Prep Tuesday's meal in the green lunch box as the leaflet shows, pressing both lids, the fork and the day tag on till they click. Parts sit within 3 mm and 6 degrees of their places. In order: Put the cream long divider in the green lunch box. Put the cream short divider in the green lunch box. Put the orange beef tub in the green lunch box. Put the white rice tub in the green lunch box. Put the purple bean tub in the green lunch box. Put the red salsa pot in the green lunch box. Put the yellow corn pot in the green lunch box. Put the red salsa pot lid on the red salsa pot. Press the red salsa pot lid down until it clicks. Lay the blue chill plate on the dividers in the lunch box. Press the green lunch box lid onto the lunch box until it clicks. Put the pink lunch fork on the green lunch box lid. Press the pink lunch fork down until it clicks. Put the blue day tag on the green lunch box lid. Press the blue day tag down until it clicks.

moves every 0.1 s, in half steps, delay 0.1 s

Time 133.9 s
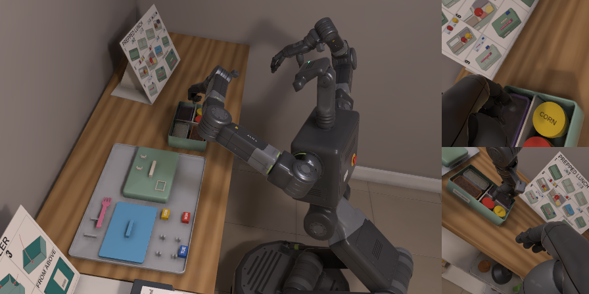C539 R596761703500600500401500511096t515488623i521606624m504606625r487607622l472604602e661762743 L513808699500600500568500426035t515488625i515419625m506457575r490459566l479461559e523759601

Lt500521499i506482500m499456547
Lt500519498i506483498m501442538
Li505490498m501457517
Lm501476502
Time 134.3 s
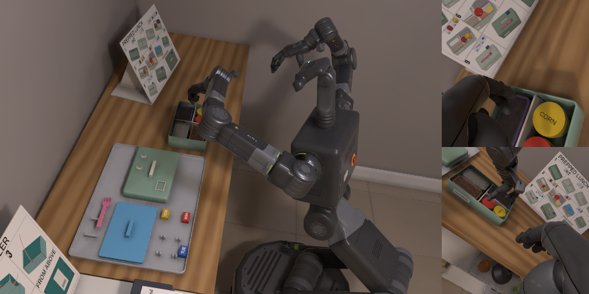C539 R596761703500600500401500511096t515488623i521606624m504606625r487607622l472604602e661762743 L513808699500600500568500426091t515509624i522397625m506410626r490459566l479461559e523759601

Lm500489499
hold
L496498485500498500500t500495501i500505501m500508500
L489496463499496502500t500490501i500511501m500512500e491488471
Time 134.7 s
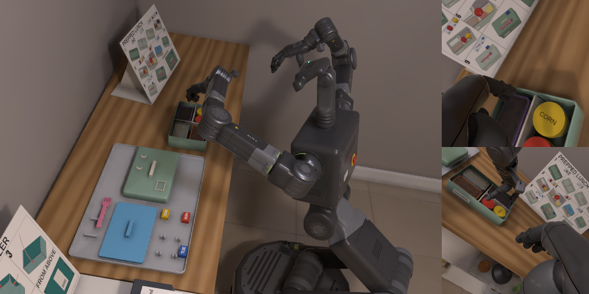C539 R596761703500600500401500511096t515488623i521606624m504606625r487607622l472604602e661762743 L513808698500600500568500426096t515512623i524395624m506394625r490459566l479461559e523759601

L480496435499492502500t500485501i500512501m500512500e483482448
L473494410499488502500t500487500i500511500m500511500
L468496396497486500500t500489500i500511500m500512500
L468494394497486500500t500488500i500511500m500512500
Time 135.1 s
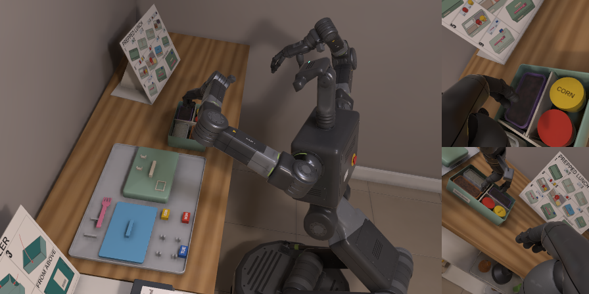C539 R596761703500600500401500511096t515488623i521606624m504606625r487607622l472604602e661762743 L508808684499600499573500431071t515496624i524409626m506410625r490459566l479461559e520756590

L469496392497486500500t500487500i500511500m500512500e486488412
L468496394496486502500t500489500i500511500m500512500
L468494394496486502500t500490500i500512500m500512500
L469496392497486500500t500491500i500511500m500505500
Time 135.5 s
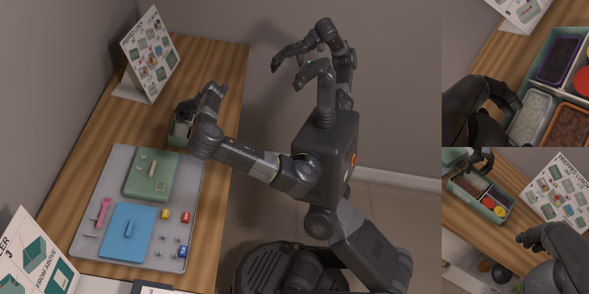C539 R596761703500600500401500511096t515488623i521606624m504606625r487607622l472604602e661763743 L501807662497600497579500439043t515482624i524424626m506426625r490459566l479461559e516754571

L467496391497488500500t500498500i500506500m500505500e504502407
L466496392496486502500t500497500i500503500e509502411
L468494394496486502500i500503499m500502499e514502414
L469496392497486500500t500493499i499505499m500503499r500500499l500500499e518510412
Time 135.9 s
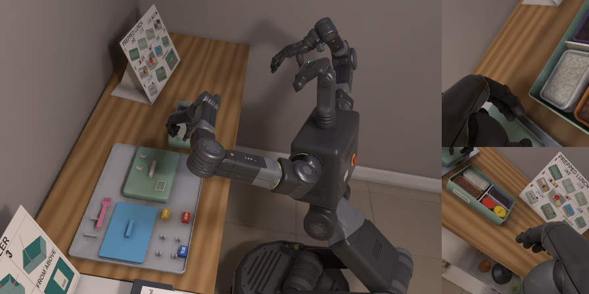C539 R596761703501600500401500511096t515488623i521606624m504606625r487607622l472604602e661763743 L494807640497600495585500447030t515477625i524432626m506432625r490459566l479461559e517755552

L468496394497486500500t500499500i500501500m501500500r500501501l500500501e524510414
L466498392497486500500t500495499i500501500m500502500r500501500l500500499
L468498394497486500500t500501500i500498500m500499500r500500501l500500501
L466496392496486502500i500498500
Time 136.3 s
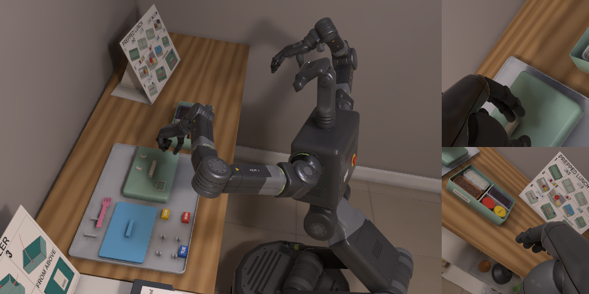C539 R596761703501600500401501511096t515488623i521606624m504606625r487607622l472604602e661763743 L487807618497600493590500456023t515472624i524435625m506434625r490460566l479461559e521757534

L468496394496486502500
L469496395497486500500e540518433
L469498392497486500500
L467498391496486502500
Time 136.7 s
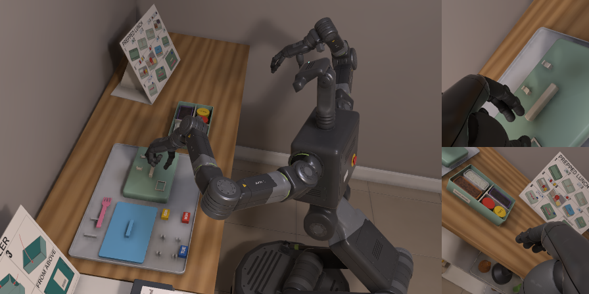C539 R596761702501600500401500511096t515488623i521606624m504606625r487607622l472604602e661763743 L480806596497600491594500465026t515473624i524433625m506432625r490460566l479461560e529762518

L468500394496486502500
L466500395497486500500
L468498394497486500500
L469498395496486502500
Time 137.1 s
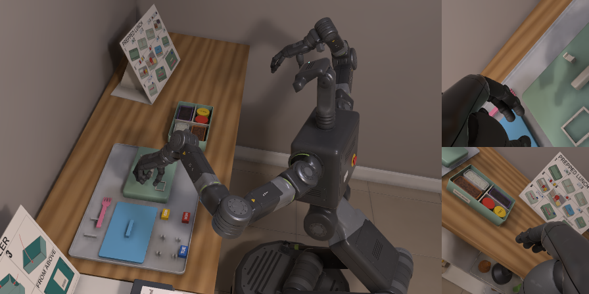C539 R596761702500600500401500511096t515488623i521606624m504606625r487607622l472604602e661763743 L473807574497599489597500475026t515473624i524433625m506432625r490460566l479461560e538768506

L469500395496486502500
L468500396497486500500
L469504399497488500500
L471516406496488502500
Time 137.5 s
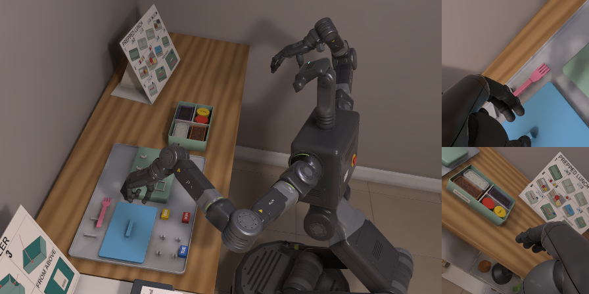C539 R596761702501600500401500511096t515488623i521606624m504606625r487607622l472604602e661763743 L466807552498599487599500484026t515473624i524433625m506432625r490460566l479461560e545773499

L479530429496490502500
L489540460499494502500
L496534488
L500518497
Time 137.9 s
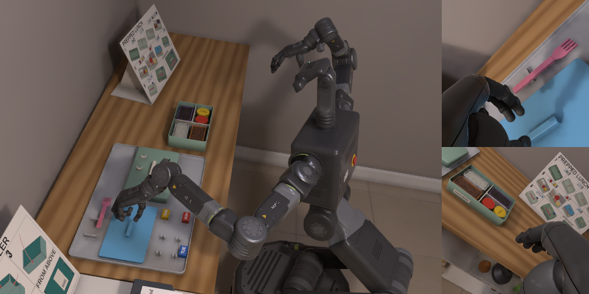C539 R596761702501600500401500511096t515488623i521606624m504606625r487607622l472604602e661763743 L462814539498599485599500490026t515473624i524433625m506432625r490460566l479461560e549776496

hold
hold
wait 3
L502496504
hold
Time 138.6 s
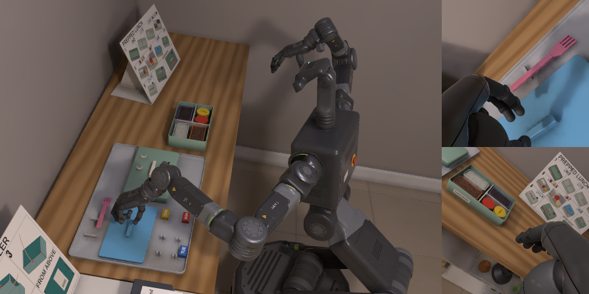C539 R596761702501600500401500511096t515488623i521606624m504606625r487607622l472604602e661763743 L462816539498599485599501490026t515473624i524433625m506432625r490460566l479461560e550777496

hold
hold
L506520502501500498500
L508540503
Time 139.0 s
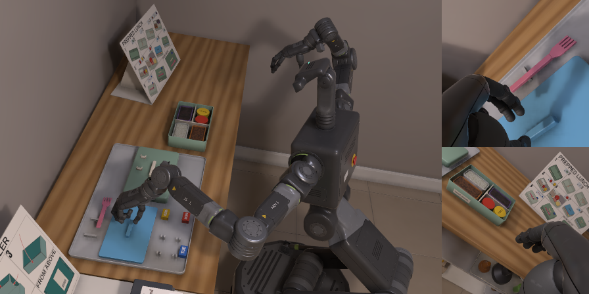C539 R596761702501600500401500511096t515488623i521606624m504606625r487607622l472604602e661763743 L462816540498599485599501490026t515473624i524433625m506432625r490460566l479461560e550777496

L506548502
L502538501
L502522501
hold
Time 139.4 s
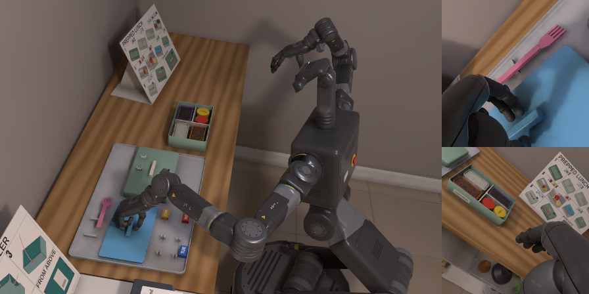C539 R596761702501600500401501511096t515488623i521606624m504606625r487607622l472604602e661763743 L463824540499599486599500490026t515473624i524433625m506432625r490460566l479461560e550778496

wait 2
Lt500498500i500501500m500501500
Lt500496500i500504500m500504500
hold
Lt500496500m500504500
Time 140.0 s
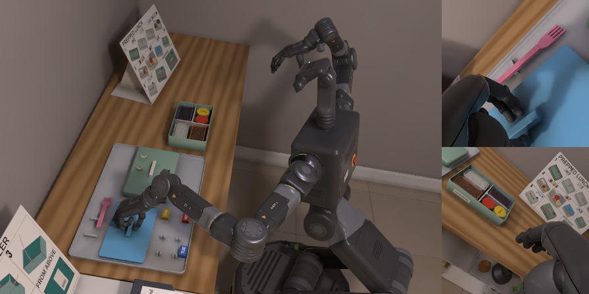C539 R596761702501600500401500511096t515488623i521606624m504606625r487607622l472604602e661763743 L463824540498599486599501490022t515471624i523434625m506435625r490460566l479461560e550778496

Lt500497500i500504500m500504500
Lt500497500i500504500
Lt500497500i500504500m500504500
Lt500497500i500505500m500504500
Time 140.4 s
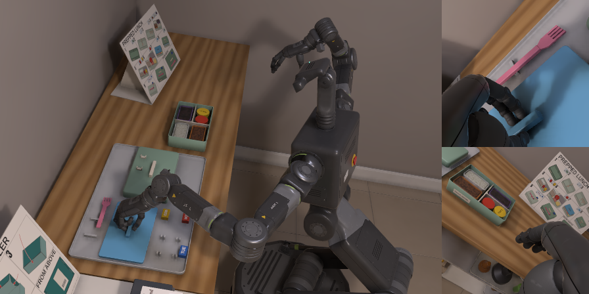C539 R596761702500600500401500511096t515488623i521606624m504606625r487607622l472604602e661763743 L463824540498599486599501490014t515467624i523438625m506439625r490460566l479461560e550778496

Lt499497500i500505500
Lt500501500i500505500m500504500
Li500506500m500499500
Lt500497499i500502499m500501499
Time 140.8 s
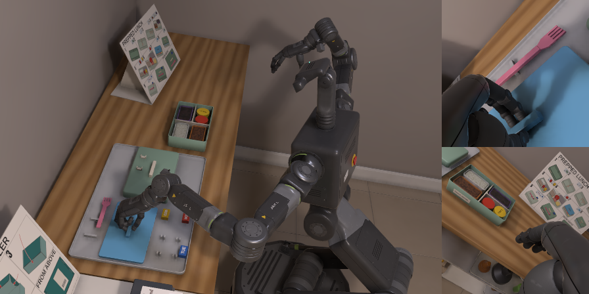C539 R596761702500600500401500511096t515488623i521606624m504606625r487607622l472604602e661763743 L463824540498599486599501490010t515467624i523442626m506442625r490460566l479461560e550778496

Lt500490498i500502499m500502499r500500498l500500498
Lt501485496i499504498m500506498r500500497
L504500498t501484495i499506498m500506498l501500497
L502478497i499507497m500507497r500500497
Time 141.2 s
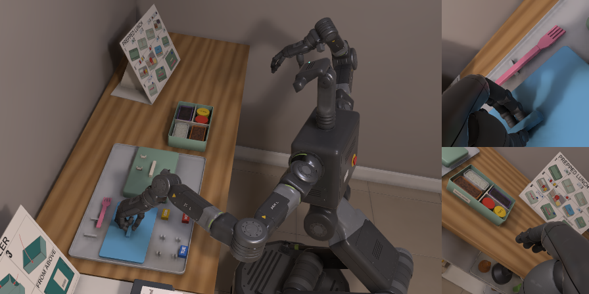C539 R596761702500600500401500511096t515488623i521606624m504606625r487607622l472604602e661763743 L463824540498599486599501490008t515465624i524442626m506442625r490460564l479461558e550778496

L502448501i499508497r500500497l501499497
L502414514m499507497
L510402531500500500500r500500497l500500498
L521428564i498507498l500500498
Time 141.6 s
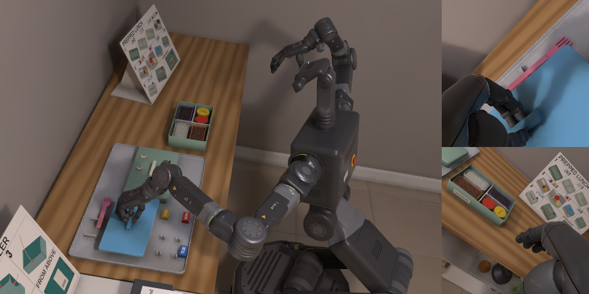C539 R595761702501600500401501511096t515488623i521606624m504606625r487607622l472604602e661763743 L463813542499599486599500490007t515465624i524443625m506442625r491460561l479460555e550777496

L530462592498500499500r499500497l500500498
L535484610
L533490612498500499500r500499498l500499498e450472543
L536494611e448464549
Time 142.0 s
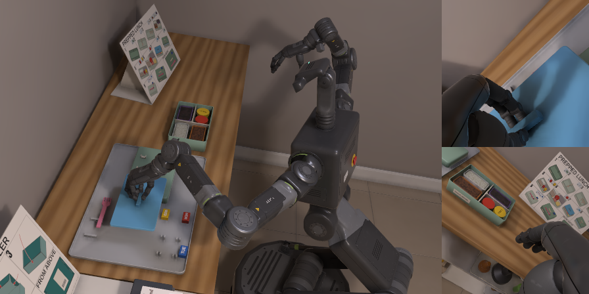C539 R596761702501600500401501511096t515488623i521606624m504606625r487607622l472604602e661763743 L469806561499599485599499490007t515465624i524442626m506442625r490460558l479460553e542773502

L537492610500500497500
L537494610r499499499l500499499
L535494610498500499500
L535494610498500499500
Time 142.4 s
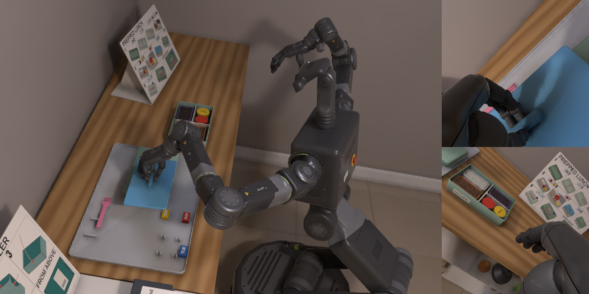C539 R596761702501600500401501511096t515488623i521606624m504606625r487607622l472604602e661763743 L476806583500599485599498490008t515465624i524442626m506442625r490459557l478458551e532767513

L536494611r500498499e452468589
L536494609500502497500
L536492609
L536494611
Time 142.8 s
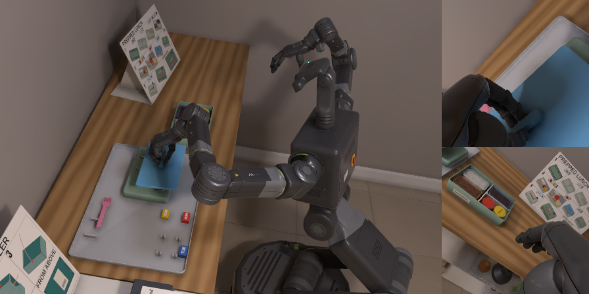C539 R596761702501600500401500511096t515488623i521606624m504606625r487607622l472604602e661763743 L483805606502599484599497489008t515465624i524442626m506442625r490457556l478458551e522761531

L534494608500500500500e475480605
L536496609e481480609
L536496609500500500500e489482612
L534498608e495490614
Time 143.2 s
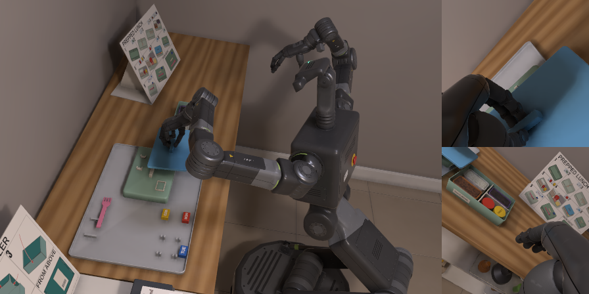C539 R596761703501600500401501511096t515488623i521606624m504606625r487607622l472604602e661763743 L491805630502599483599496489008t515465624i524442626m506442625r490457556l478458551e516757553

L534492608500500500500e503490613
L535498606500502497500e510494610
L534496608
L534496608
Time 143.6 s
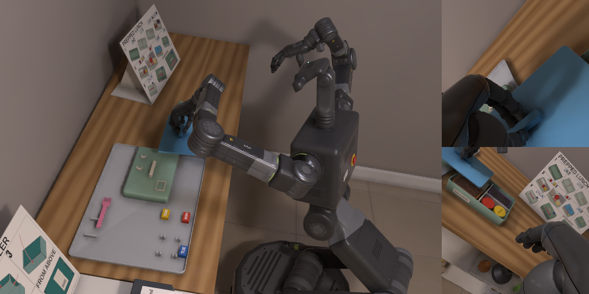C539 R596761703500600500401500511096t515488623i521606624m504606625r487607622l472604602e661763743 L497805653503598482599494489008t515465624i524442626m506442625r490457556l478458551e516755576

L535496606500500500500
L535496606
L533498599500500500500e549504604
L526506575
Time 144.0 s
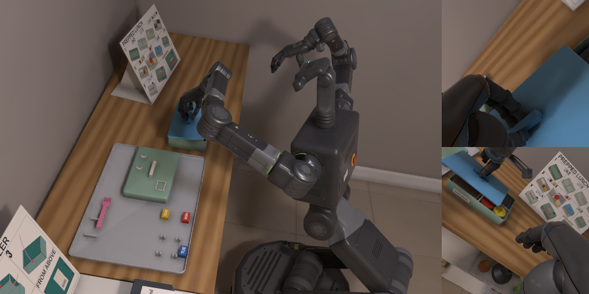C539 R596761703501600500401501511096t515488623i521606624m504606625r487607622l472604602e661763743 L505805675504598481599494489007t515465624i524442626m506442625r490457556l478458551e523756599

L515512545
L506510516t501487496m500508496
L500502503
hold
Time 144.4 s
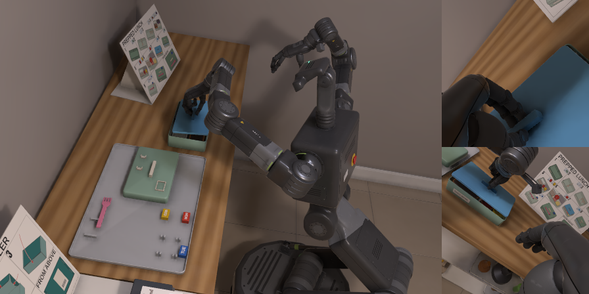C539 R596761703501600500401501511096t515488623i521606624m504606625r487607622l472604602e661762743 L507807684504598481599494489008t515465624i524442626m506442625r490457556l478458551e529758610

hold
hold
hold
hold
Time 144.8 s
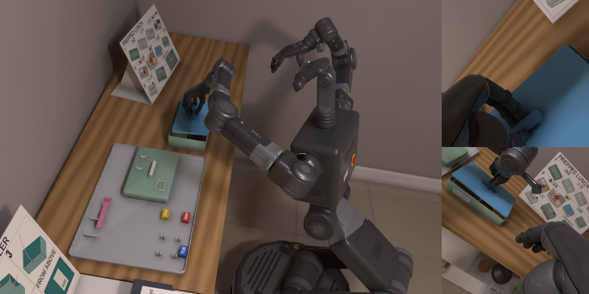C539 R596761703500600500401500511096t515488623i521606624m504606625r487607622l472604602e661762743 L507807684504598481599494489008t515465624i524443626m507443625r490457556l478458551e529758610

L502496494
hold
L501496496
hold
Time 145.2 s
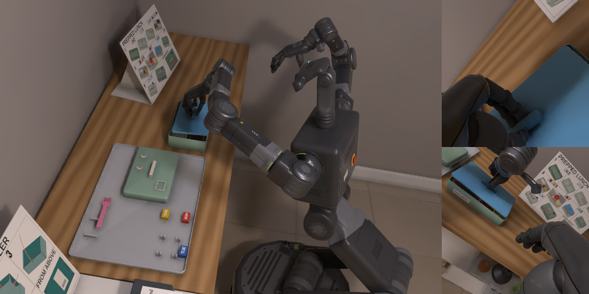C539 R596761703500600500401500511096t515488623i521606624m504606625r487607622l472604602e661762743 L507807684504598482599494489008t515465624i524443626m507443625r490457556l478458551e529758610

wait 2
L498502496499500502500
L496508495497502505500
L498512496
L500512497e498516503
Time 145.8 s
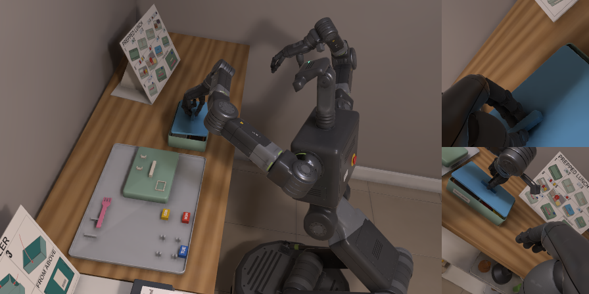C539 R596761703500600500401500511096t515488623i521606624m504606625r487607622l472604602e661762743 L507808683502598480599495489008t515465624i524443626m507443625r490457556l478458551e529759610

L498506499e498518506
L497502500e500518507
L498498503502500501500
L498502503502500504500
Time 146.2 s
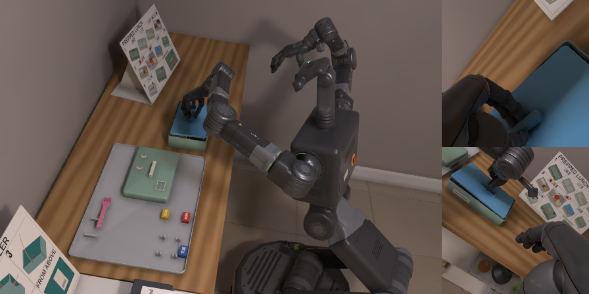C539 R596761703500600500401500511096t515488623i521606624m504606625r487607622l472604602e661762743 L506811684502598480599496488008t515465624i523443626m507443625r490457556l478458551e528762610

L502506501505500506500
L505508496507500507500
L503506492505500506500
L503506492505500503500
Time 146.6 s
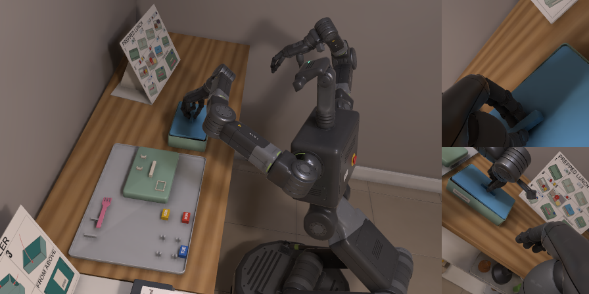C539 R596761703501600500401500511096t515488623i521606624m504606625r487607622l472604602e661762743 L506812685498599483599500488008t515465624i523443626m507443625r490457556l478458551e527763610

hold
L502500497
L502500497
hold
hold
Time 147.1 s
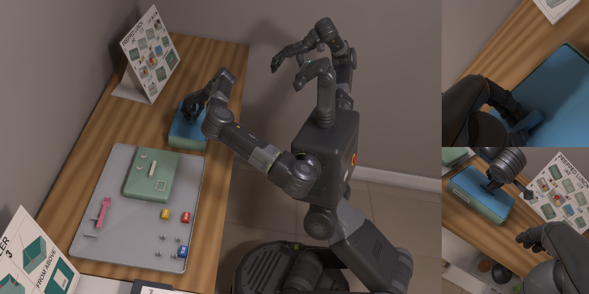C539 R596761703501600500401500511096t515488623i521606624m504606625r487607622l472604602e661762743 L506813684496599485599502488007t515465624i523443626m507443625r490457556l478458551e526763608

L502502497t500493498i500503499m499504498
Lt499500500i500501500m500501500
L502500497t500501500i500499500m500499500
Lt500502500i500498500m500498500
Lt500502500i500497500m500498500
Lt500503500i500496500m500497500
Lt500507500i500490500m500493500r500502504l501502502
Lt500506500i500489500m500493500r500501503l501502503
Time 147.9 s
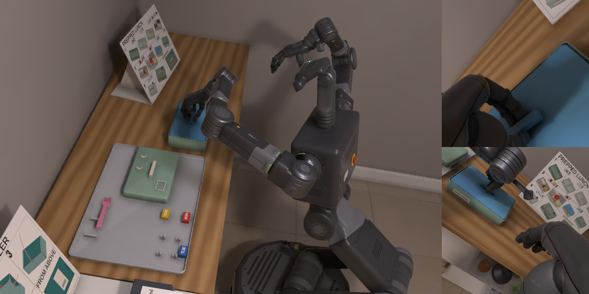C539 R596761703501600500401501511096t515488623i521606624m504606625r487607622l472604602e661762743 L506813684496599485599502488013t515468625i524440625m506440625r490457556l478458551e526763608

Lt500504500i500489500r500502507l501502506
Lr500500504
L497488493r500500504
L495466487r500500502l500500502
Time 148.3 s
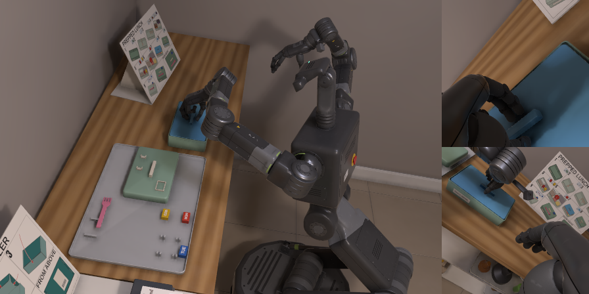C539 R596761703500600500401500511096t515488623i521606624m504606625r487607622l472604602e661762743 L506814684497599485599502488027t515474625i523430625m506433625r490459562l479461556e526763608

L487456464503500500500i500502500r500500502l500500502
L473468432504500501500i500504500
L461484406506498499500r500501501e458488407
L456492396506498499500i500503500r500501501l500500501
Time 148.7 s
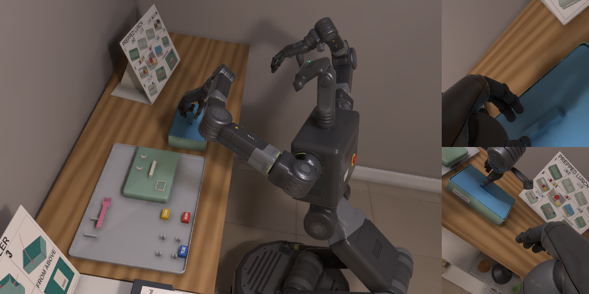C539 R596761703500600500401500511096t515488623i521606624m504606625r487607622l472604602e661762743 L503808677496599486599502488028t515474625i523430625m506433625r490459564l479461559e523761601

L458494397507500497500
L460496398505500496500
L460498398504500498500r500500501e482506397
L458498397504498498500e490504393
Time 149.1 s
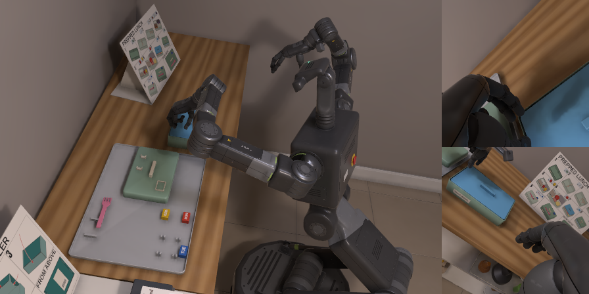C539 R596761703500600500401500511096t515488623i521606624m504606625r487607622l472604602e661763743 L494807656498600491599501489026t515474625i523433625m506433625r490460565l479461560e515761578

L457496398506500499500e498508393
L458498397506500499500e504512395
L460500398506500499500e510514399
L458502397505498496500e516516401
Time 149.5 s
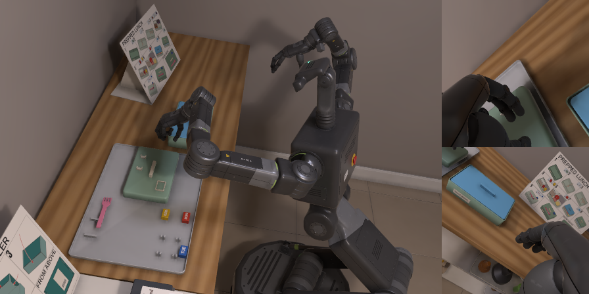C539 R596761703500600500401500511096t515488623i521606624m504606625r487607622l472604602e661763743 L485807636498600495599501489026t515474625i523433625m506433625r490460566l479461560e514762556

L457500398505498496500
L459502402506500499500
L466512420504500501500
L481526450503500500500
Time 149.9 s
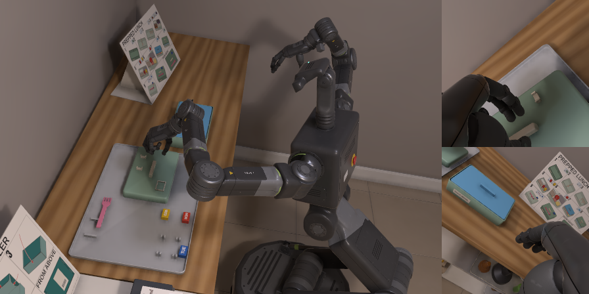C539 R596761703500600500401500511096t515488623i521606624m504606625r487607622l472604602e661763743 L477807615500600499599500490026t515474625i523433625m506433625r490460566l479461560e519766536

L493528478
hold
L501502498
hold
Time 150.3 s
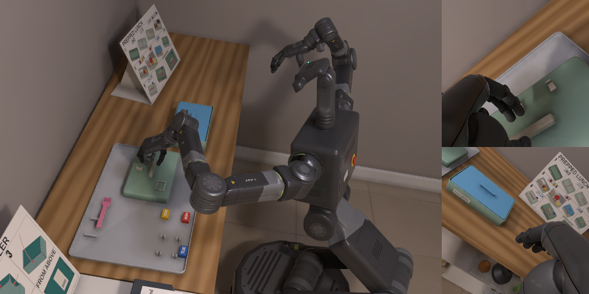C539 R596761702501600500401501511096t515488623i521606624m504606625r487607622l472604602e661763743 L474812608501600500599499490026t515474625i523433625m506433625r490460566l479461560e521770530

hold
L503514500
L502530501
L502536501e499506502
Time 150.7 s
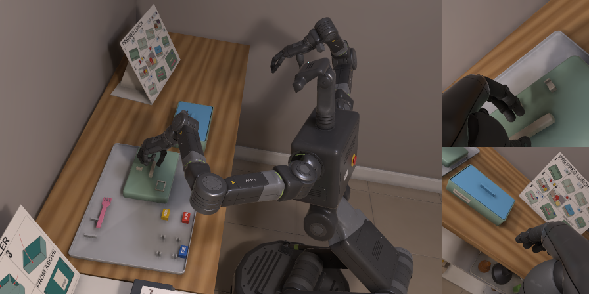C539 R596761702500600500401500511096t515488623i521606624m504606625r487607622l472604602e661763743 L474814609500600500599500490026t515474625i523433625m506433625r490460566l479461560e521770529

L503530500
L503516500
hold
hold
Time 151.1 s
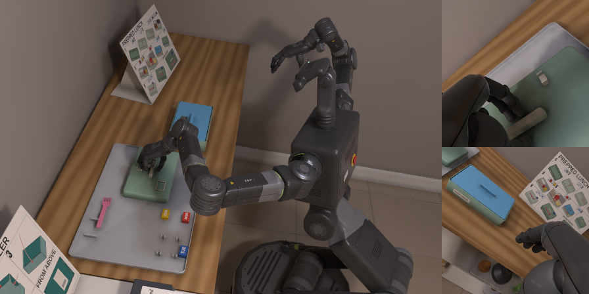C539 R596761702501600500401501511096t515488623i521606624m504606625r487607622l472604602e661763743 L474820609500600500599499490026t515474625i523433625m506433625r490460566l479461560e521771529

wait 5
Lt500494500i500504500m500505500
hold
Lm500505500
Lt500495500i500504500m500505500
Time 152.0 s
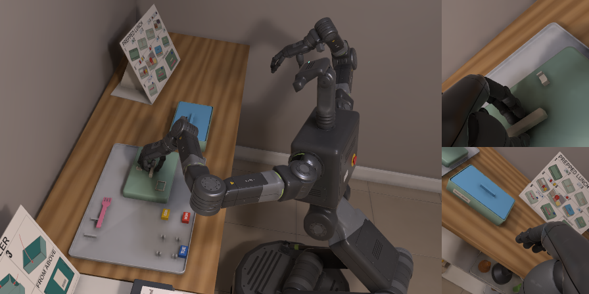C539 R596761703501600500401500511096t515488623i521606624m504606625r487607622l472604602e661763743 L474820609500600500599500490018t515469625i523436625m506437625r490460566l479461560e521771529

Lt500495500i500504500m500505500
Lt500495500i500504500m500505500
Lt500499500i500504500m500505500
Li500504500m500500499
